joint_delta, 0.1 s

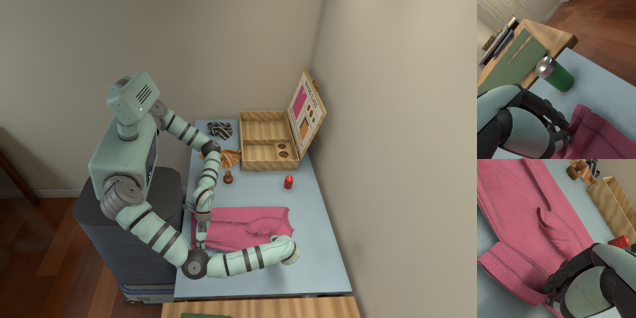R joints 57 41 -23 59 117 -108 -51, 593 -266 44, 11 -5 -99, -11 99 -6, 0, tips 8 39 101, 19 41 103, 3 48 105. L joints 69 5 -74 94 67 -66 29, 306 -218 22, 0 -5 -100, -2 100 -5, 0, tips 14 -38 102, 19 -48 105, 3 -45 103. Torso joints 206. Base. Camera 421 -772 1042, 3 72 -70, 100 -2 2

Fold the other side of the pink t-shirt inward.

R514500479545485506566500t507519490i498489494m501491496 L487521506528487514495500t501481490i497518491m501504497 B500500500
